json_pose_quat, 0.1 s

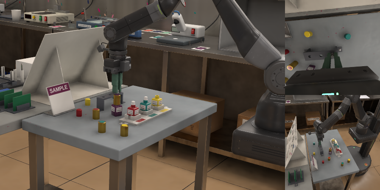R 645 114 861, 0 0 -100, -5 -100 0, 11. Base. Camera -338 1556 1330, 50 -82 -27, -85 -52 4
{"arm": {"position": [0.645, 0.114, 0.861], "rotation": [0.000, 1.000, -0.026, 0.000], "gripper": 0.011}, "base": [0.000, 0.000, 0.000]}

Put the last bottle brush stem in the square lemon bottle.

{"arm": {"position": [0.645, 0.114, 0.877], "gripper": 0.000}}
